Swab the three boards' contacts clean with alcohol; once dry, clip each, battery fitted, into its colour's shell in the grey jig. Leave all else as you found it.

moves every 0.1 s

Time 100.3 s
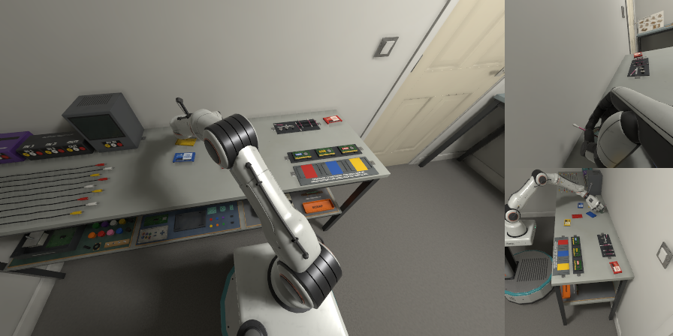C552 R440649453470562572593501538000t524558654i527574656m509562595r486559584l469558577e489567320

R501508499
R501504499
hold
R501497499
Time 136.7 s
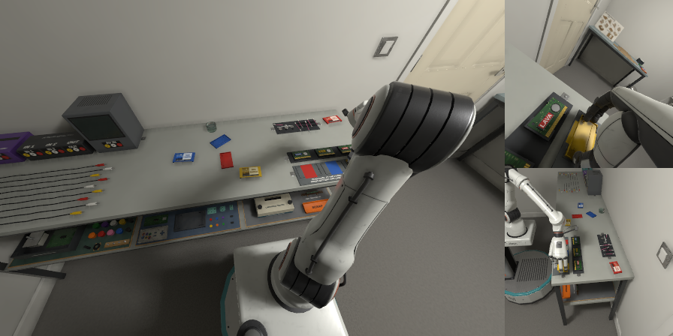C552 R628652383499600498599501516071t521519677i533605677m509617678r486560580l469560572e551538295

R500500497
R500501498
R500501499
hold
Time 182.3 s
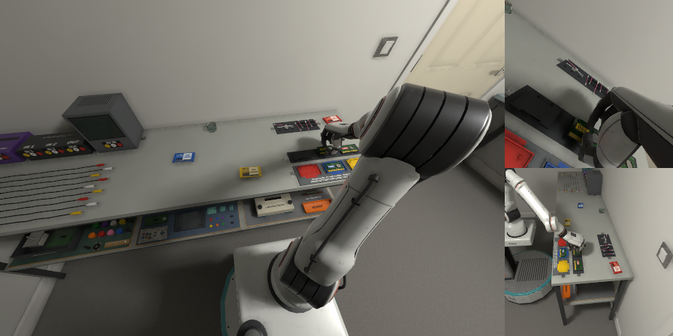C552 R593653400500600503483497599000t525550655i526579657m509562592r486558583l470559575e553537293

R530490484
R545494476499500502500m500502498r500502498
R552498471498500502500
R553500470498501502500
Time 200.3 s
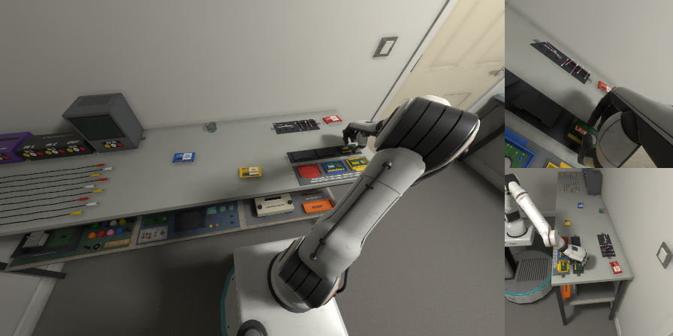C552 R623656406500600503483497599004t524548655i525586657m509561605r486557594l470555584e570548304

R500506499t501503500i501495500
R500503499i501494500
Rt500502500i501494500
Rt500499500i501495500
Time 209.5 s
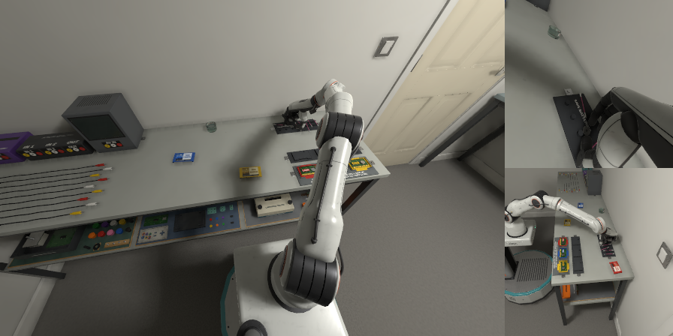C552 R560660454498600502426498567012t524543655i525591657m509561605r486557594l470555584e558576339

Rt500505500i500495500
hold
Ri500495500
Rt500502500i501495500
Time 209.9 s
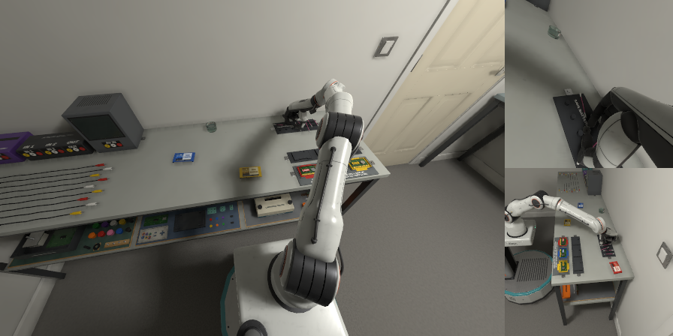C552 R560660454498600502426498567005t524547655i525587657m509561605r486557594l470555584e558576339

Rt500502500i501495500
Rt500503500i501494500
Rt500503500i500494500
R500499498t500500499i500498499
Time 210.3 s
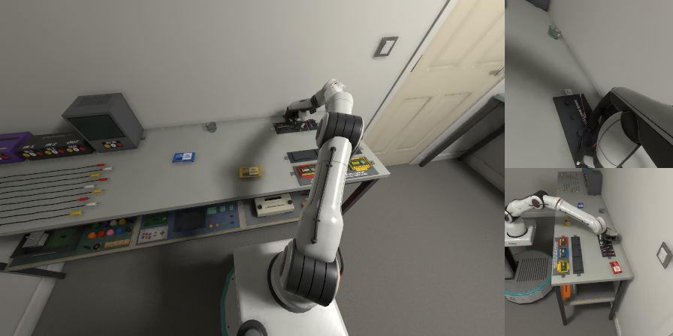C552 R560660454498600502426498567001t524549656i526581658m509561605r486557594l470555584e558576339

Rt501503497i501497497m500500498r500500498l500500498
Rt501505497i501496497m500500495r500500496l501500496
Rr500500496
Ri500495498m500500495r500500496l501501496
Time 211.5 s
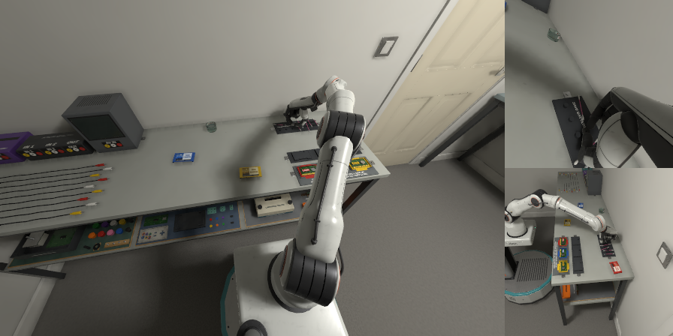C552 R560657454499600502426498567002t524548655i526581657m509562591r486558581l470558573e557573337

R503478476500505500500
R506483464500508500500
R507490455500511500500i501495497r499502499
R507496449500512500500
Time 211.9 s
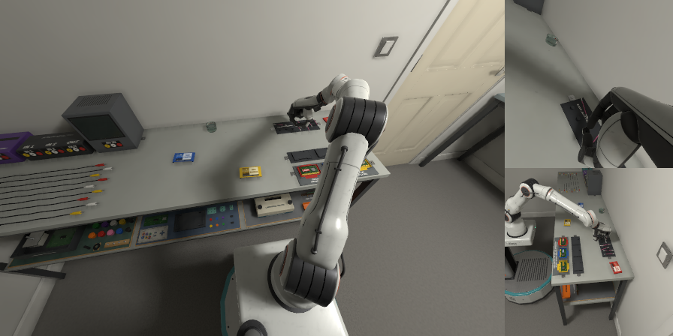C552 R562649440499600503434497575003t524548655i526581657m509564589r486560580l468559572e555556323

R507498444500512500500
R508500441499513500500
R508500439498514500500
R508500438498514500500
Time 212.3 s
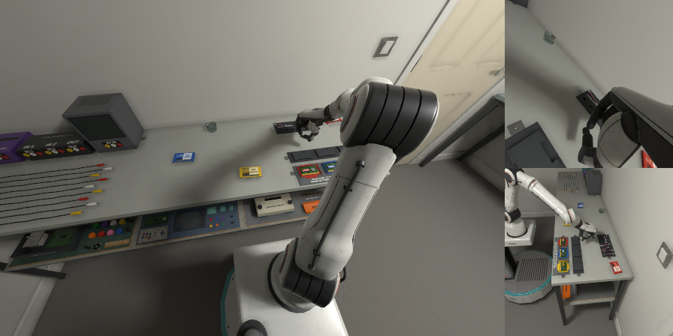C552 R566648416499600504450496587003t524548655i526581657m509564589r485561579l468559572e550540302

R509500436498514500500
R509500437498514500500
R509501438498514500500
R508502441498513500500
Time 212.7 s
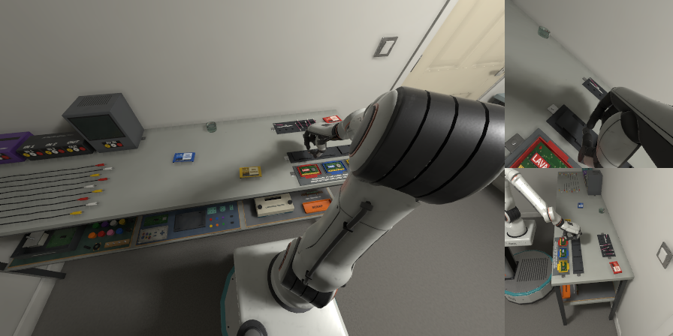C552 R570648389499600504471496595003t524548655i526581657m509564589r485561579l468559572e542532279

R507506449498511500500
R505510461498508500500
R503514478498505500500
R502513492
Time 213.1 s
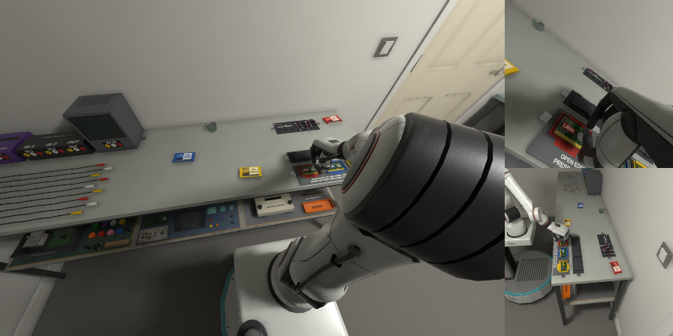C552 R572652372500600505484495599003t524548655i526581657m509564589r485561579l468559572e535531267

R501509499
R500503500
hold
hold
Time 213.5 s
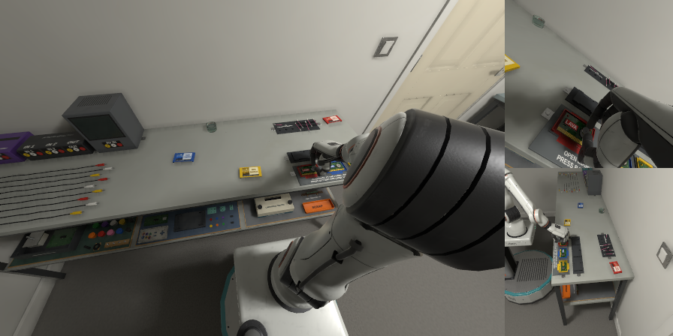C552 R572654371500600503484497599003t524548655i526581657m509564589r485561579l468559572e536531268

hold
hold
R500500500
hold
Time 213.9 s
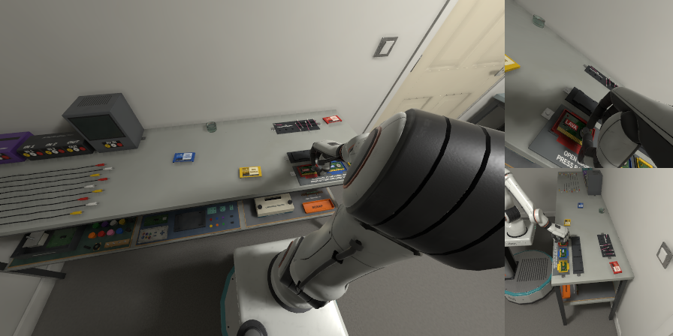C552 R572654371500600503484497599003t524548655i526581657m509564589r485561579l468559572e536531268

hold
R501503501
R501506502
R501507501
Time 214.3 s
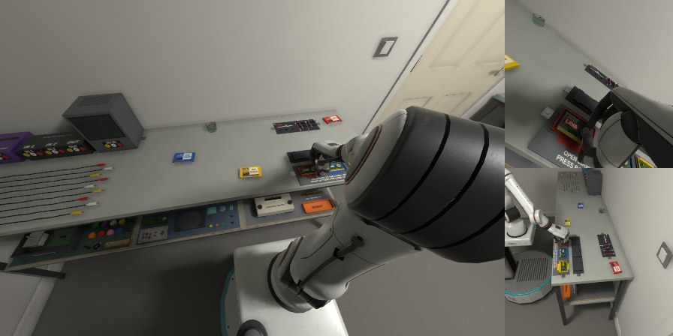C552 R573656372500600503484497599003t524548655i526581657m509564589r485561579l468559572e537531270

R500504500
R500503500
hold
hold
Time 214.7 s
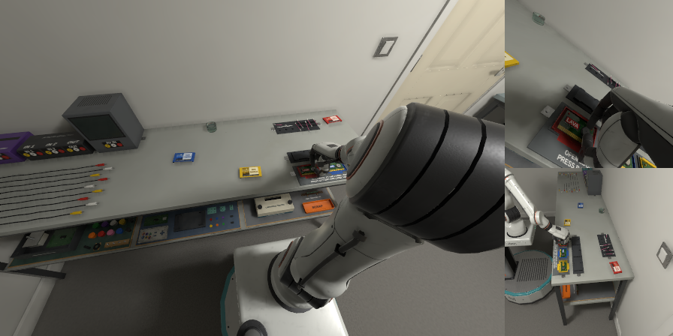C552 R573657372500600503484497599003t524548655i526581657m509564589r485561579l468559572e538531271

hold
Rt500503499i501497499
R500498499t500499500i500499500
R500496499i500501500
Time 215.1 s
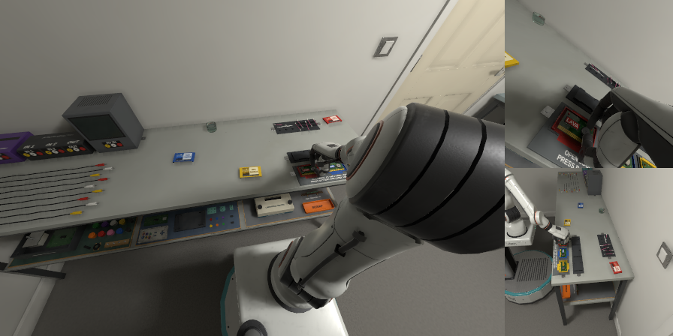C552 R573657372500600503484497599003t524548655i526581657m509564589r485561579l468559572e538531271

R500495499500500501500t500498500i499502500
R500495493499500506500t500497500i499504500m500500501r500500501l500500501
R501496487498500510500t500498500i499505500m500499507r500499502l500499502
R501498489499500508500t500500499m500497510r500497509l501497507
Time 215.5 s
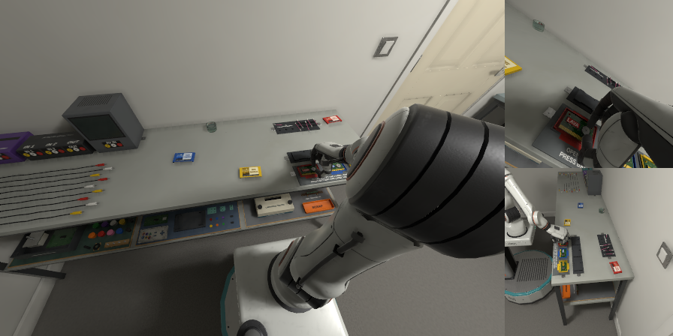C552 R572655369492600502484497599007t524545655i525585657m509563592r485561580l468559573e538531270

Rt500501500m500498511r500498505l502496507
R500500500m499500508r501496506l502498507
Rm500500503r501498505l501500505
R500500499m500501503r500498504l501501504
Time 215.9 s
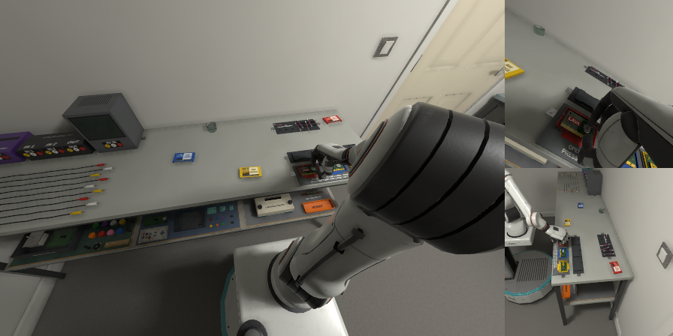C552 R572655368489599502484497599007t524546655i525587657m509561603r486556588l469555581e538531271

R501502496r500500503l501500503
R501504494r500501502
R501505495r500501502l500500501
R500505498
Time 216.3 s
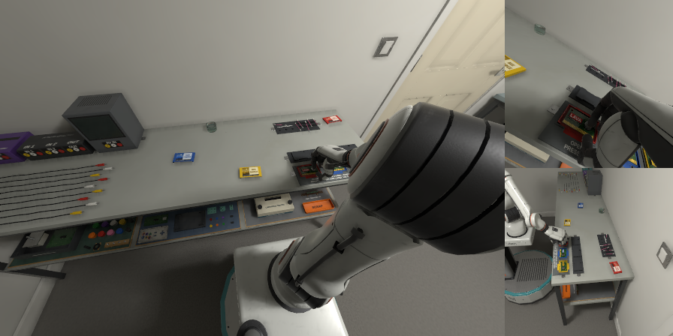C552 R573657366489599502484497599007t524546655i525588657m509562605r486556593l470555585e538531271

R500505500
R500507499
R500509499
R499511499
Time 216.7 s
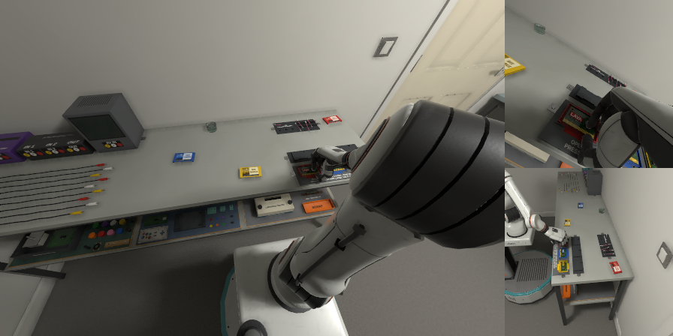C552 R573658367489599502484496599006t524546655i525586655m509562605r486557593l470556585e539531272

R499511498
R499509497i499502504
R499503497i499503505
R499496497
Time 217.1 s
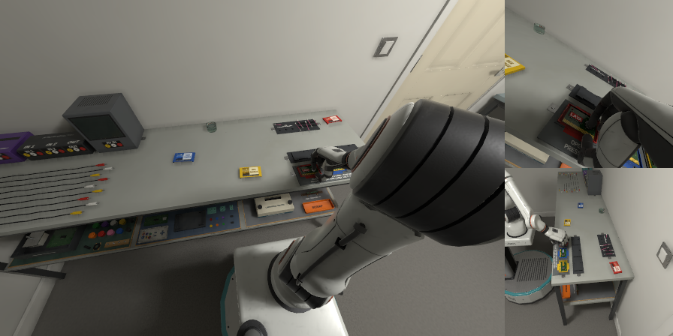C552 R573658367489599503484496599006t524546655i525586655m509562605r486557593l470556585e539531272

R499489499i499503505
R499485501
R499488501i500500499
Ri500499498
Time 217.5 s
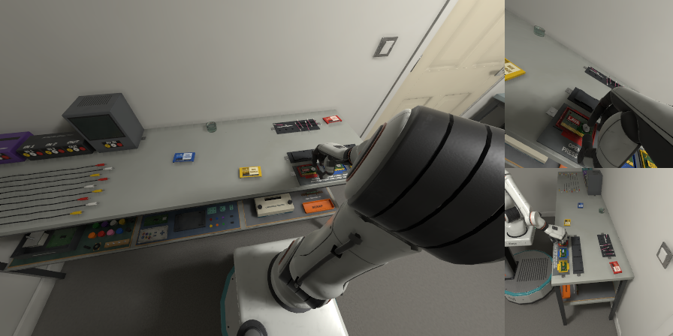C552 R573653367490599502484497599007t524546655i525588659m509562605r486557593l470556585e537531269

Ri500499498
Ri500499499
R500499500t500498500i500502499
R500493500t500492500i499508500
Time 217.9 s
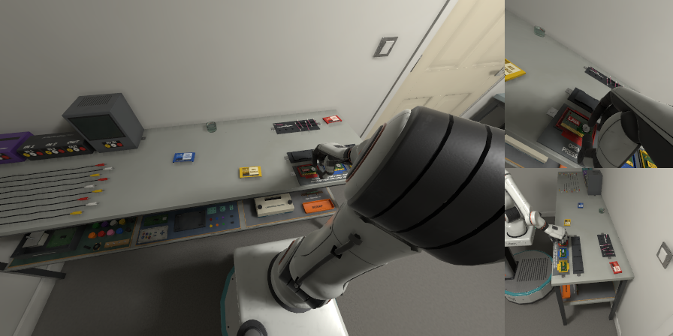C552 R573653367489599501484497599008t524546655i525588657m509562605r486557593l470556585e537531269

R500487500t499487500i498513499
R500485500t496485506i497514506
R499487499
R500493499
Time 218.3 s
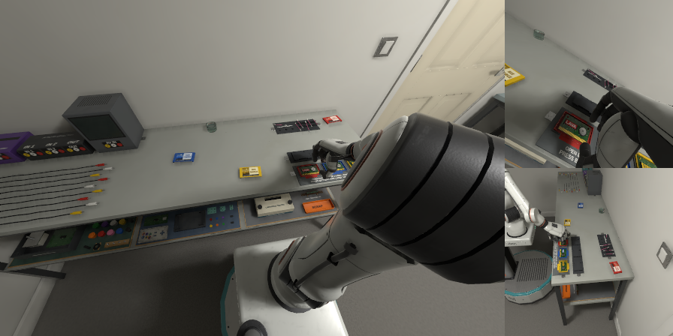C552 R572648367490599502484497599032t521530660i522604662m509562605r486557593l470556585e535531266

hold
R500500500
Rt501500500
Rt502500500
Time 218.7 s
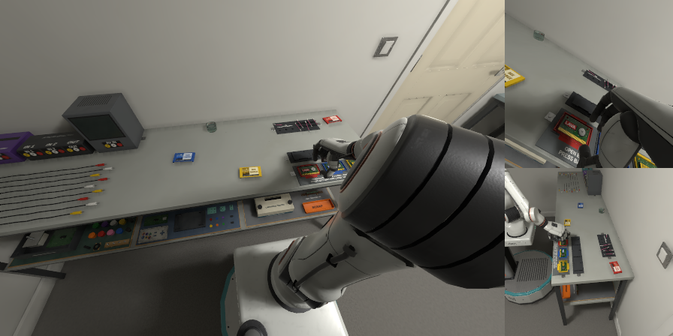C552 R573647367490599502484497599033t521529661i522604663m509562605r486557593l470556585e534531266

Rt502496504i500506505m499499506
Rt503484513i503520514m498502530
Rt499470515i507534515m498532559
Rt497466509i507530508m500577562
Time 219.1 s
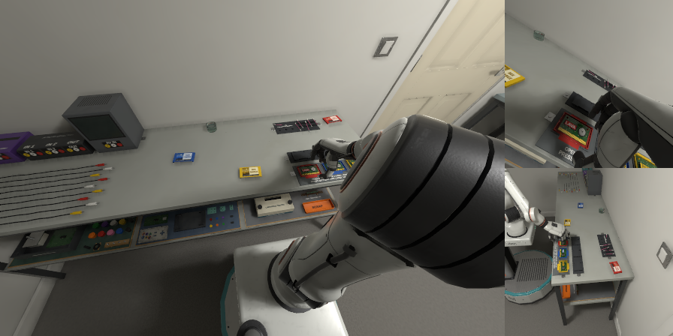C552 R573647367489599502484497599065t523511674i525628678m507567641r486557593l470556585e534531266

Rt498474501i508519500m502573537
Rt502488499i506509498m502548511
Rt501494499m501521500
hold
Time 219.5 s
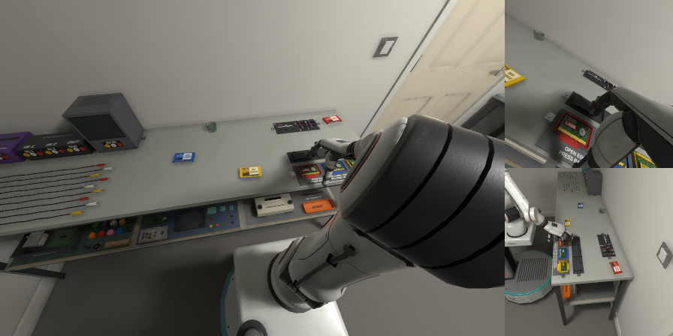C552 R573647367489599502484497599136t522485676i533648677m509644679r486557593l470556585e534531266

hold
R493497501500498500500t499503501i500495501m500498500
R485495502500496500500t500508501i500489501m500491500
R471496504500492499500t500509502i500488501m500488500
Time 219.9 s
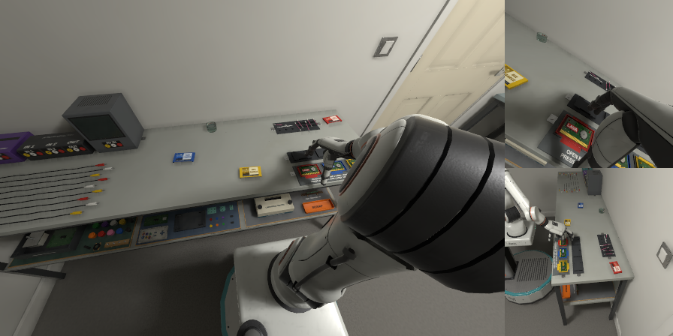C552 R570646367490599501481497598135t521487676i534642678m509645678r486557593l470556585e534531265

R458498506500489499500t500511501i500496500m500490500
R447499508501486499500i500497500m500495500
R442499508501484500500t500498500i500499500m500501500
R439500508501484500500t500498500i500497500m500499500r500501497l501500497
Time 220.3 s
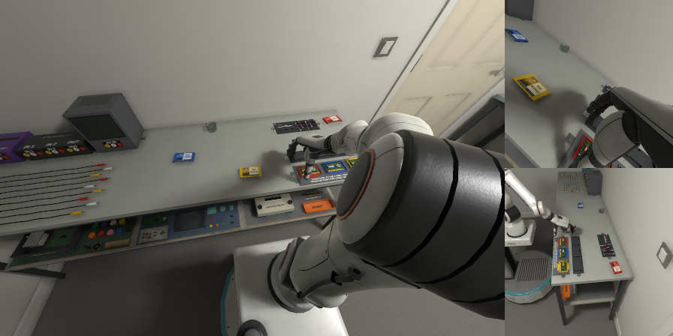C552 R549646370492600499462497593117t522498678i533635678m509636678r486557593l470556585e533531262

R438499509501484500500t500495499i500499500r500500501l501500500
R438499509502483500500t500501499l500500501
R438499509502483501500t500500499i500501500
R438500509501484501500t500501499
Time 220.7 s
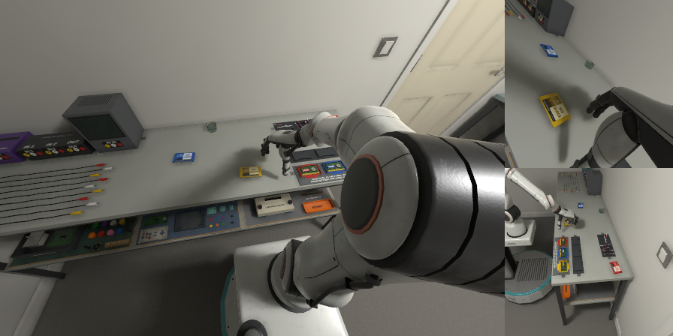C552 R526646374494600499443498582118t522495677i533634678m509635678r486557594l470556585e534531264

R439500509501484501500t500503500
R439499509502484501500t499500500i500501500
R439499509502484501500t500503501i500498500m500497500r500501498l501500498
R438499509501484501500t500501500i500499500m500500499r499500500l501500500
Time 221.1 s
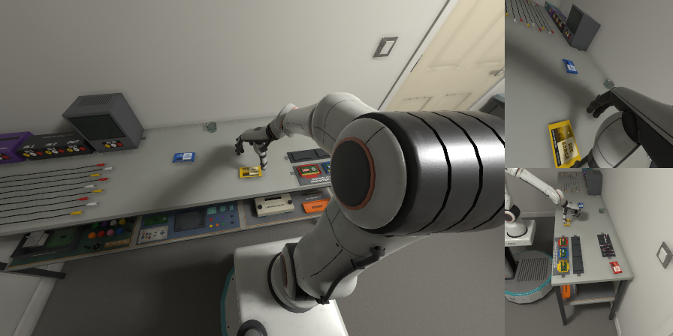C552 R496646378496600499423498563117t521496677i534635678m509634678r486557594l470556585e534531273

R439499509501484501500i500501500m500499500
R439499509501484502500t500504500i500499500m500498500r500500498l500500498
R438499509501484502500t500499499i500500499m500501500r500501500l500499500
R439499509502484501500t500499500i500500499m500501500l500500501
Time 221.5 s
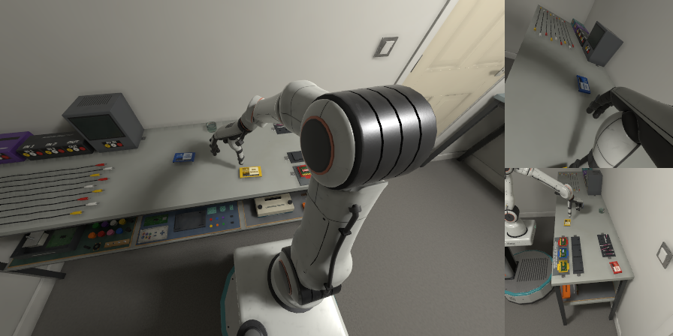C552 R470646382498600498410499543112t521499677i533633678m509632678r486557592l470556583e528533286

R438499509502484501500t500499500i500501500m500502500r500500502
R439499508501484501500
R438499509501484501500
R439500509502484501500
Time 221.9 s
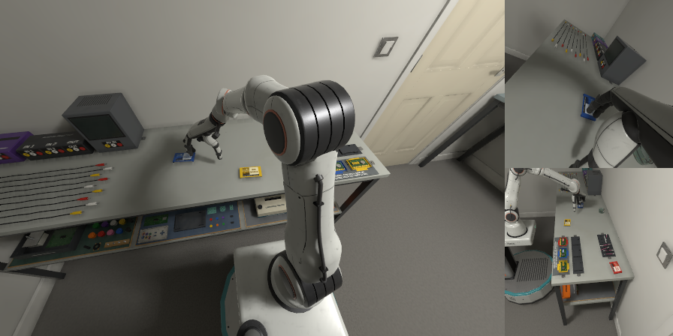C552 R443646386500600499402500519115t521498677i534635678m509634678r486557594l470556585e518540300

R441500509502484501500
R447500508501486501500
R457502506501489501500
R472505504501493502500
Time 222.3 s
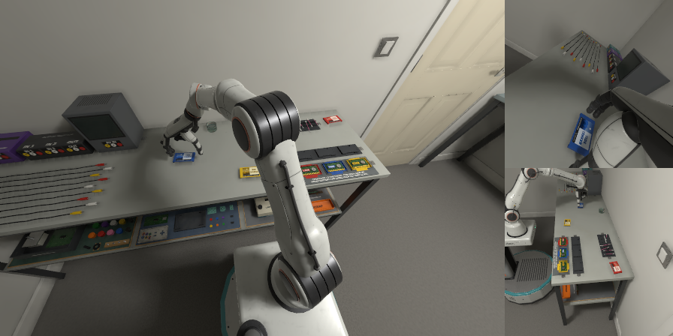C552 R420646389501600500400501498115t521498677i533635678m509634678r486557594l470556585e505550312

R485506503501496502500
R495504502
R499501500
R501500499500500501500
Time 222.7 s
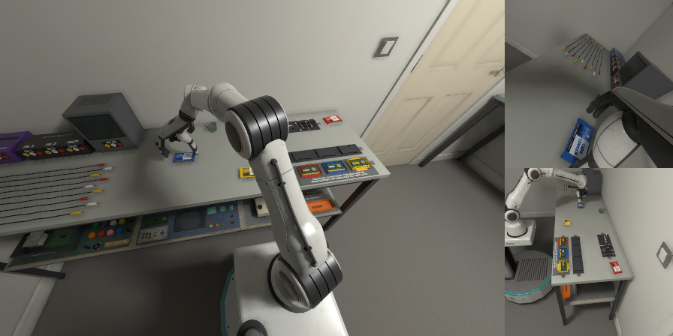C552 R416649390500600501400500495115t521498677i533635678m509634678r486557594l470556585e502553314

hold
hold
hold
hold
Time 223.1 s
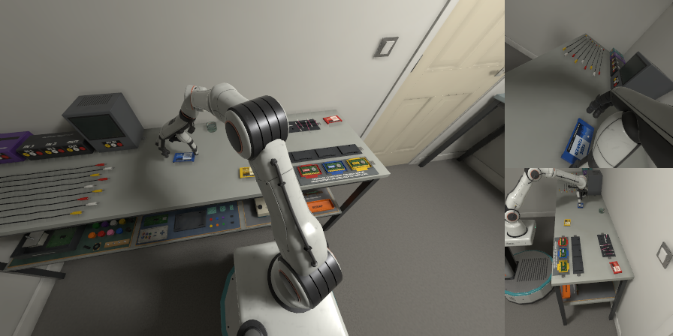C552 R416649390500600500400500494115t521498677i533635678m509634678r486557594l470556585e502553314

R502498500
hold
hold
R501498499
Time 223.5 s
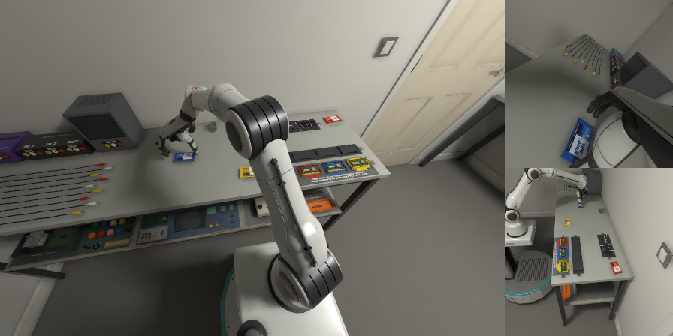C552 R416648390500600500400500494115t521498677i533635678m509634678r486557594l470556585e503553314

hold
hold
R501506499t500504500i500495500m500494500
R501512499t500509500i500489500m500489500
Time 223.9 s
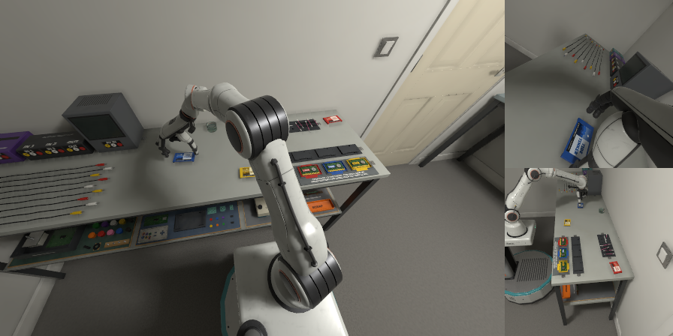C552 R416649390500600500400500494113t521499677i533633678m509633678r486557594l470556585e502553315

R501513499t500510500i500489500m500488500
R501507499t500509499i500489500m500488500
R501503499t500509500i500488500m500488500
Rt500510500i500488500m500488500
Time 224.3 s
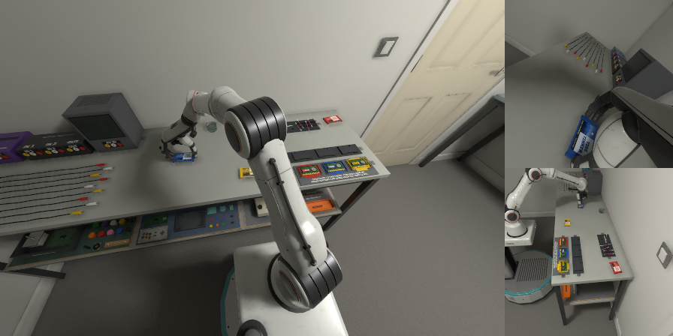C552 R416654390500600500400500494085t522511677i533618678m509617678r486557594l470556585e502554315

Rt500511500i500495500m500499500
Rt500510500i500495500m500502500
Rt500501500i500499500m500497500r500500499l501500499
Rt500504500i500495500m500492499r500501496l501500497
